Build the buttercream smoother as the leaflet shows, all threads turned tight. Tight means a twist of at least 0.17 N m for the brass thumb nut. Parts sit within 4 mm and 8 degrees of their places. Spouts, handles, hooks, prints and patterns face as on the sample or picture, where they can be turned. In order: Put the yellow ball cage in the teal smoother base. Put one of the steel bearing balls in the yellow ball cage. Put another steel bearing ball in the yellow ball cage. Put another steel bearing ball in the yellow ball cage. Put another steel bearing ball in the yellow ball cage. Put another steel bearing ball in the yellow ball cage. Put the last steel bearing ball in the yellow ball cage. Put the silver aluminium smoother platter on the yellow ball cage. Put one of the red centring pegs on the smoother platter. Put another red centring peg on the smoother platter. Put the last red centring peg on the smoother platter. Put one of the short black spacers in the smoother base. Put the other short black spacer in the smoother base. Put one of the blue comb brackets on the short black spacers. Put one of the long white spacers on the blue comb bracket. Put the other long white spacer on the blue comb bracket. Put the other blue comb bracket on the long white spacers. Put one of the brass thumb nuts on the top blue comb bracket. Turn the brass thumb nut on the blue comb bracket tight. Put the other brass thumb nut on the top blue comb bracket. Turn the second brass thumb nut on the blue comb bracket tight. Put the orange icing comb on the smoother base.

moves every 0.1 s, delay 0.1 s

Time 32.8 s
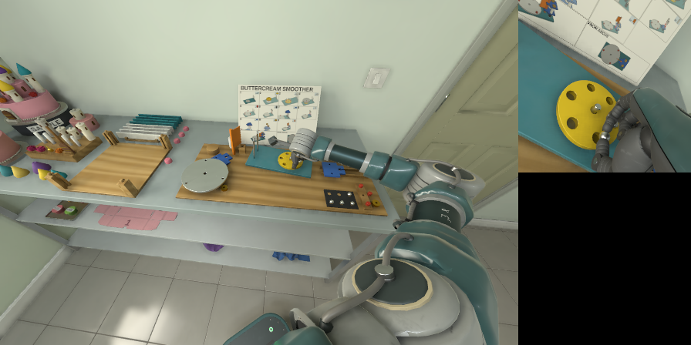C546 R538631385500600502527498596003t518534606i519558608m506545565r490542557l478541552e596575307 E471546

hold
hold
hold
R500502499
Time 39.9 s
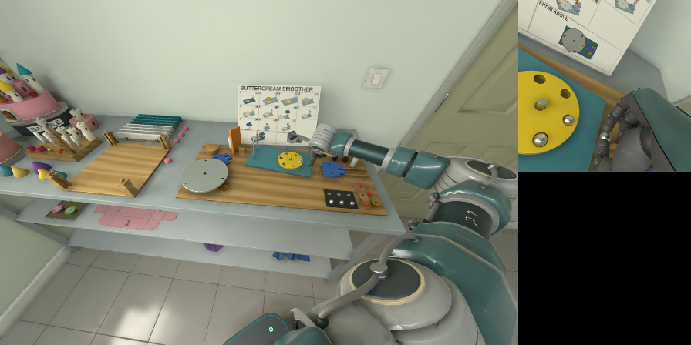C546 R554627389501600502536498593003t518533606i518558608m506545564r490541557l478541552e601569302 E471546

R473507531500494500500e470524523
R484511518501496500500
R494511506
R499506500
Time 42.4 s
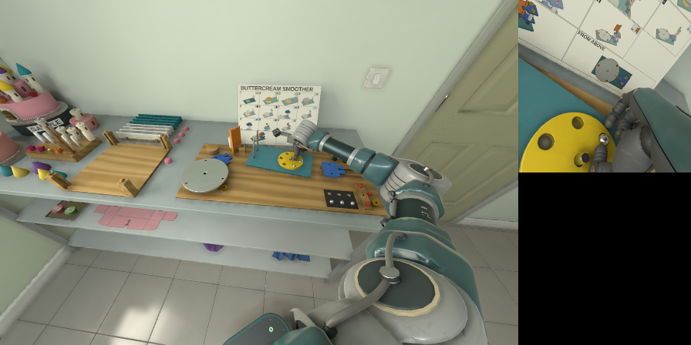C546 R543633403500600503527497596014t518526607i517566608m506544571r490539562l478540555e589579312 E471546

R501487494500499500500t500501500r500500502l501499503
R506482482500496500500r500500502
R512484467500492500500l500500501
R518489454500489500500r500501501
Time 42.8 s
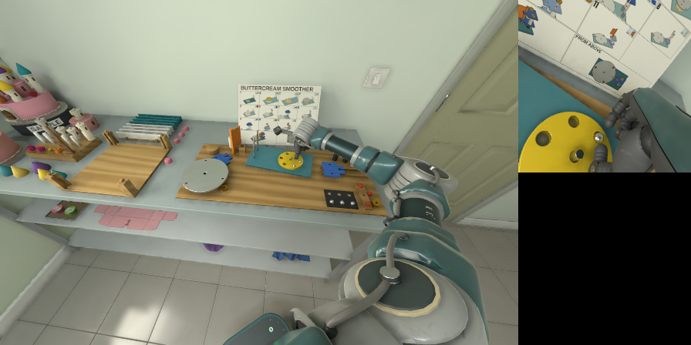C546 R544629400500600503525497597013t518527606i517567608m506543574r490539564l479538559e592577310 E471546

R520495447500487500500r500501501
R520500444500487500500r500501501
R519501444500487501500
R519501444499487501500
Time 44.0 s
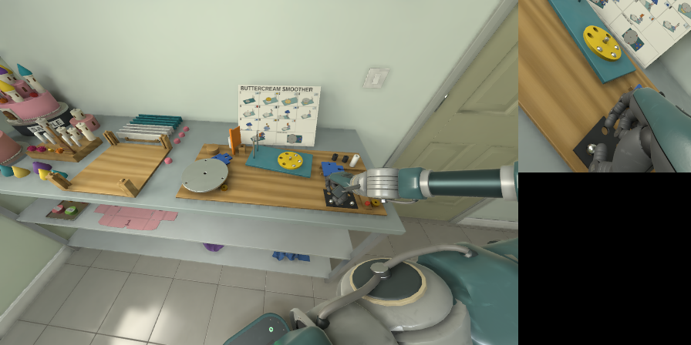C546 R566631343499600503476496597013t518527606i517567608m506544574r490540566l478539559e613529269 E471546

hold
hold
hold
hold
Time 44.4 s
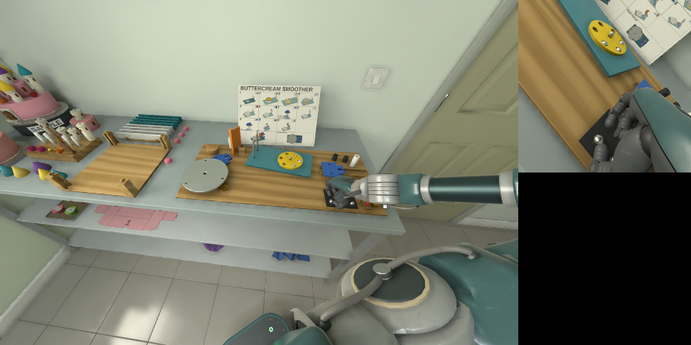C546 R567633341498600503475497597013t518527606i517567608m506544574r490540566l478539559e613530269 E471546

hold
hold
R499500500
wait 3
R499505499e503510499
R499510499e505515499
R499513499e505517500
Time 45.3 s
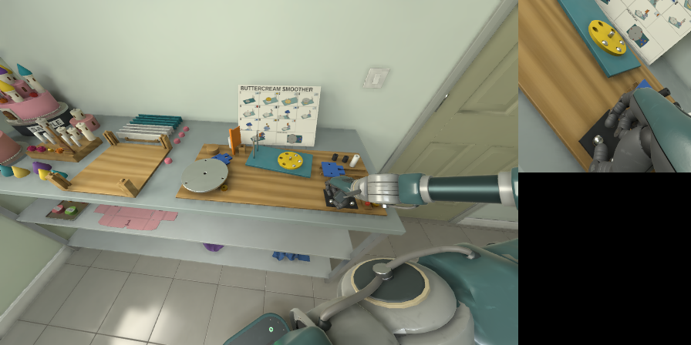C546 R567634342499600502475497597013t518527606i517567608m506544574r490540566l478539559e614531269 E471546

R500511499e504513500
R499507499e502510501
Re501503500
hold
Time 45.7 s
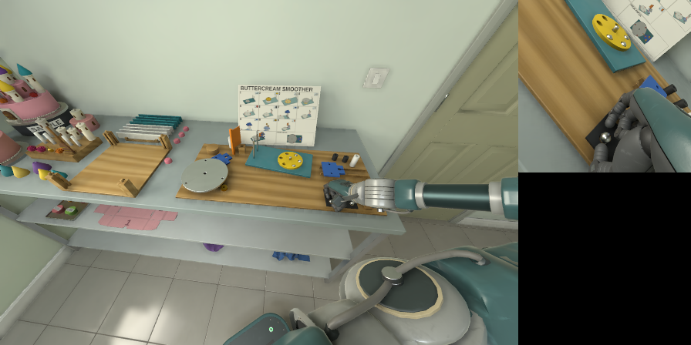C546 R566638342498600503475497597013t518527606i517566608m506544574r490540566l478539559e615537269 E471546

hold
hold
Rt500505500i501495500
hold
Ri500495500
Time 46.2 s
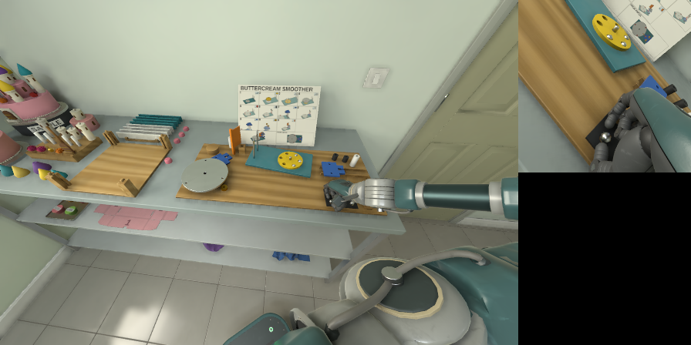C546 R567638342498600503475497597008t517531606i518563608m506544574r490540566l478539559e615537269 E471546

Ri500495500
hold
Rt500502501i500496501
Rt500499500i500500501
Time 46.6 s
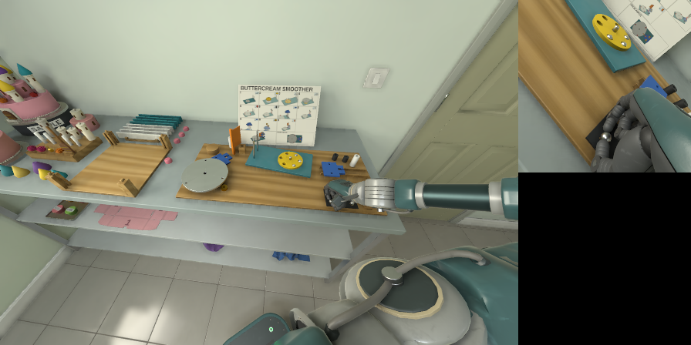C546 R567638342498600503475497597004t518532606i518559607m506544574r490540566l478539559e615537269 E471546

Rt500501499i500498499m500500499r500500499
Rt501502498i501497498m500500497r500500497l501500497
Rt501504499
R500498499t500503499i500496499m500500497r500500497
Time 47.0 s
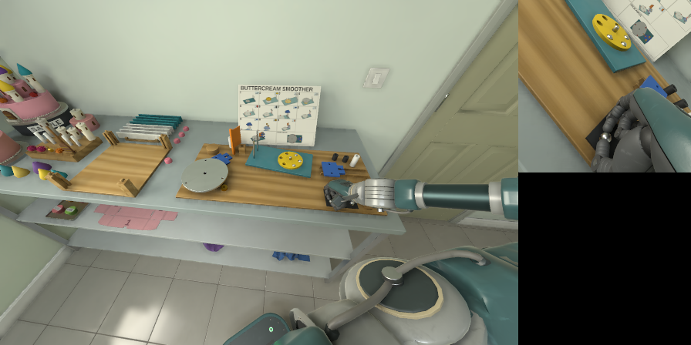C546 R567638342498600503475497597003t518533605i519558607m507544572r490540564l479539557e615537269 E471546

R499492499i500496499m500500497r500500497l501501497
R494485505m500500497
R486479515m500500497r500500497
R477480526m500500497r500501498l500501498
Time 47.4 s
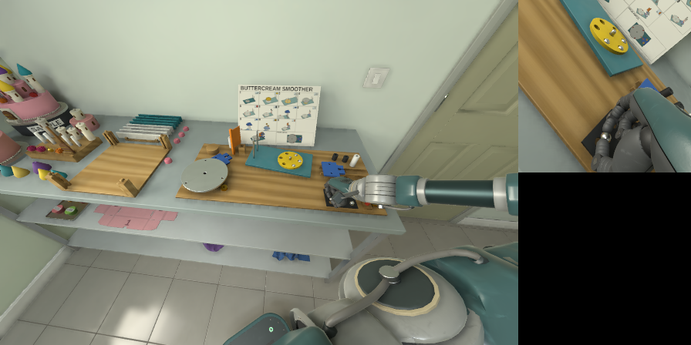C546 R565634343499600503475497597003t518534606i518558608m507544568r490540560l479540554e615535269 E471546

R469486535
R465492540m500501498r500501498
R464495542
R464495542
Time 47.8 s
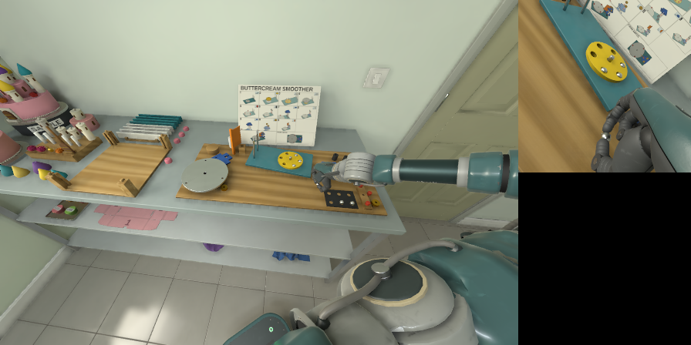C546 R554629357499600502475498597003t518534606i518558608m507544565r490541558l479541553e613539279 E471546

R464495541
R464494541
R464494541
R465497540
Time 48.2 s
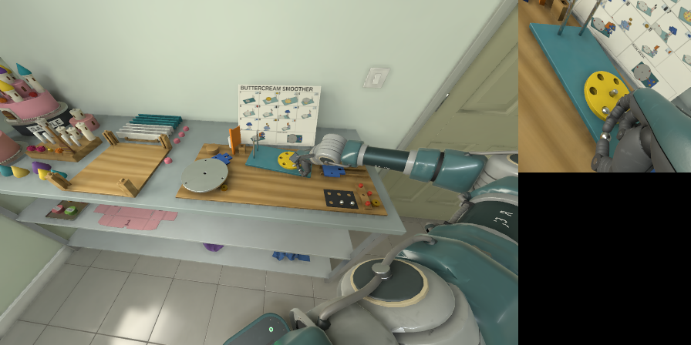C546 R539627374499600502475498597003t518534606i518558608m507545565r490541558l479541552e608556294 E471546

R468503536
R476508527
R486511515e486512513
R495509505e494504505
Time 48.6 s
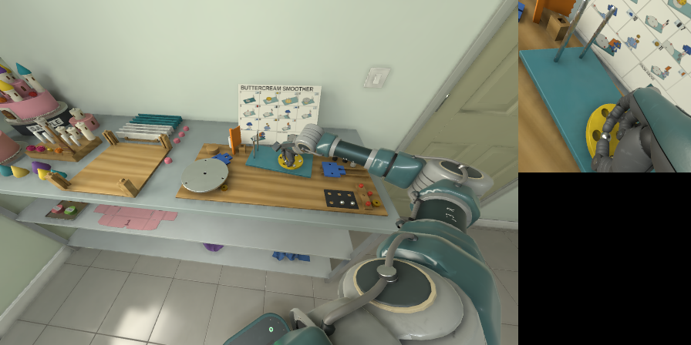C546 R528629387499600502475498597003t518534606i518558608m507545565r490541558l479541552e597572306 E471546

hold
R500501498
hold
hold
R499503499
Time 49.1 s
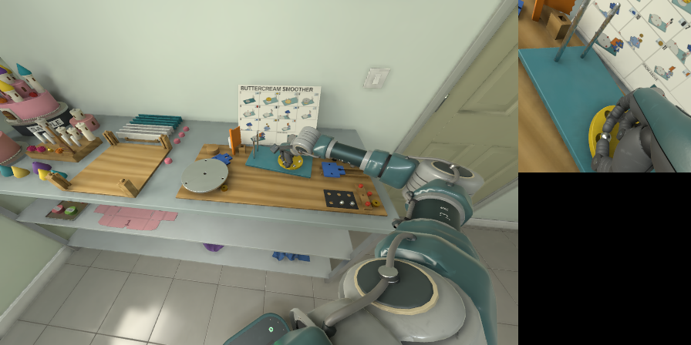C546 R528631388499600503475497597003t518534606i518558608m507545565r490541558l479541552e596573307 E471546

R499505500
R499505499
hold
hold
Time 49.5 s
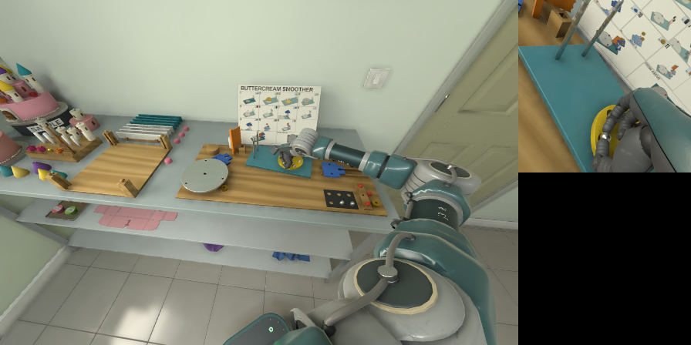C546 R527633389499600503475497597003t518534606i518558608m507545565r490541558l479541552e595574307 E471546

hold
R500499499
Rt500501499r500501500l500501500
Rt500501500i500499500l500501500
Rt500499500i500501500r500499500l500499500
Rt500498500i500502500r500499500l500499500
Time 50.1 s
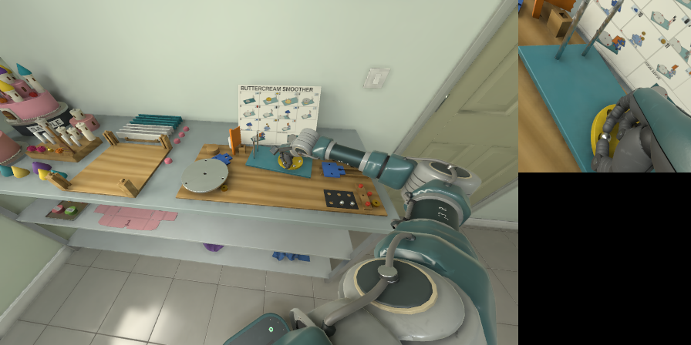C546 R527633389499600503475497597003t518533606i518558608m507545565r490542558l479541552e595574307 E471546

Rt500498500i500502500
Rt500497500i500503500
Rt499494500i499507499m500499503r500500502l500500502
Rt499496500m500499505r500499504l500500503
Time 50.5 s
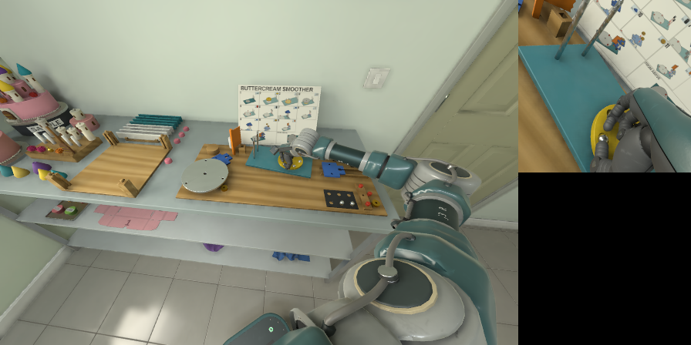C546 R528633389499600503475497597008t518530606i518562608m507545565r491541558l478540552e595574307 E471546

Ri499504500m500499507l500499503
Rm500500505r500498503l500500502
R499498498m500500504r500500502l500500502
R500493498r500500502
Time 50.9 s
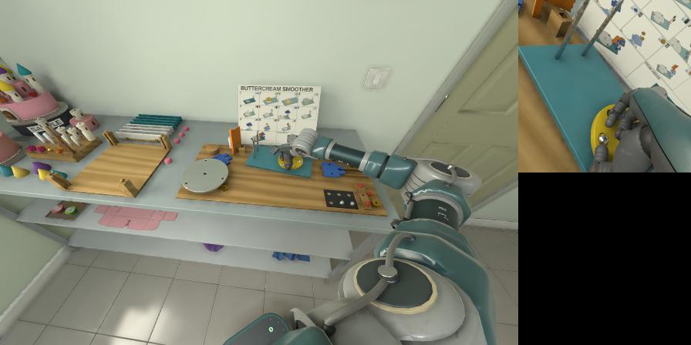C546 R527633389499600503475497597014t517527606i517567608m507543573r491539562l478540556e595574307 E471546

R503486495r499501503l501499503
R514483485500503500500
R525484473500505500500
R535490463500507500500l500500501
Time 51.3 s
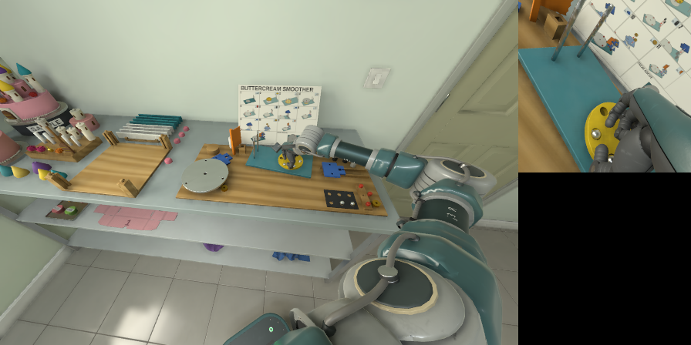C546 R531628385499600503478497597014t517527606i517567608m507543574r490540566l479539559e598571305 E471546

R540496459500508500500
R542500457500509500500
R541501457500509500500
R541501457500508500500e514454462
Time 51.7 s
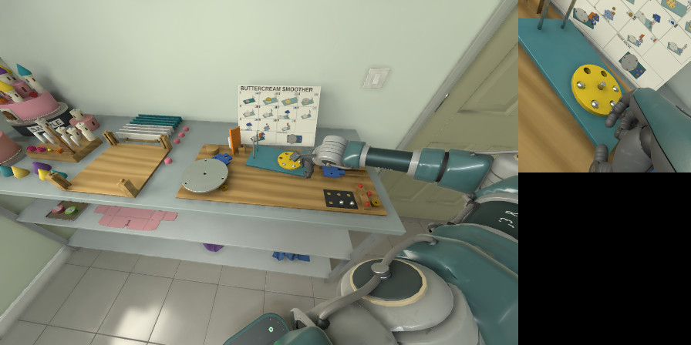C546 R547627370499600503489496599014t517527606i517567608m507543574r490540566l479539560e608555293 E471546

R541501457500508500500
R542500457500509500500
R541501457499509500500
R538506460499508500500
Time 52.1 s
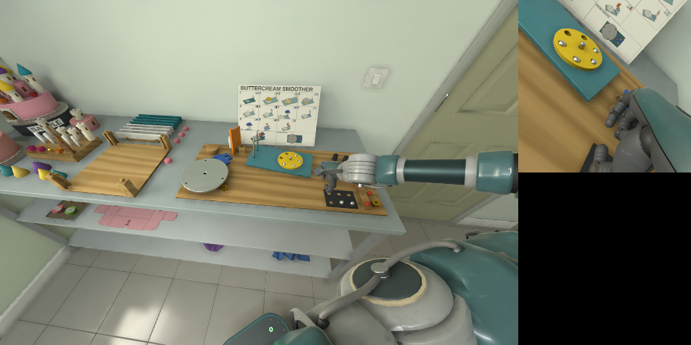C546 R564627353499600504501496600014t517527606i517567608m507543574r490540566l479539560e613537278 E471546

R534510465500507500500
R523514476500505500500
R511514488
R502510497
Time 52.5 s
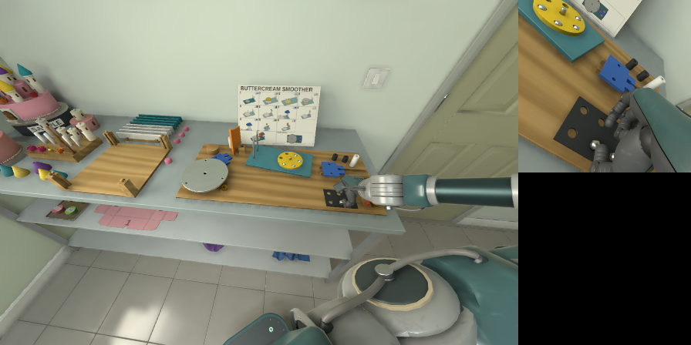C546 R576631341499600504510496599014t517527606i517567608m507543574r490540566l479539560e613529266 E471546

hold
hold
R499499499
hold
R499502499
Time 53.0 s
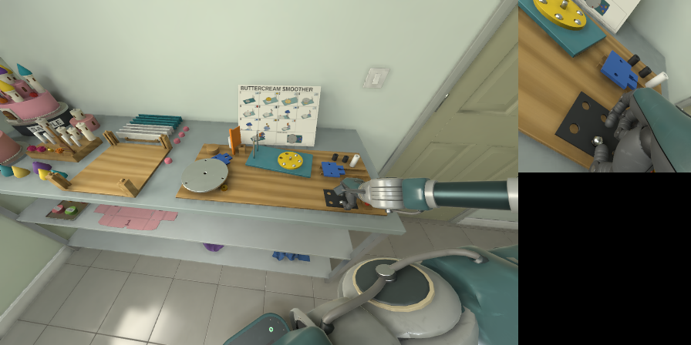C546 R576633341499600503509497599014t517527606i517567608m507543574r490540566l479539560e614530266 E471546

R499507499
R499511499
R499512499
R499509499
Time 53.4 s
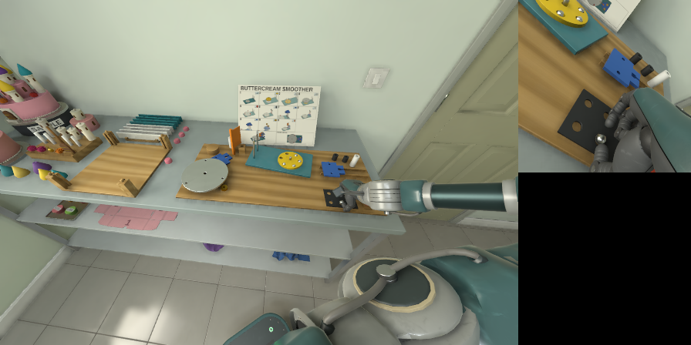C546 R576636341499600503509497600014t517527606i517567608m507543574r490540566l479539560e614532267 E471546

R499505499
hold
hold
Rt500502501i500497500
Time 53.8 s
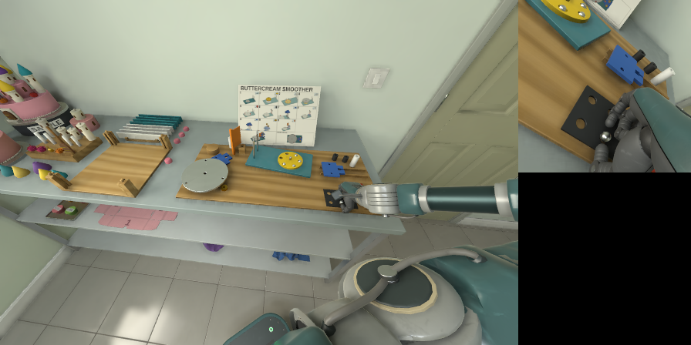C546 R576638341499600503509497599013t517527606i517567608m507543574r490540566l479539560e615534268 E471546

Rt501505500i501495500
hold
Ri500495500
Ri500495501
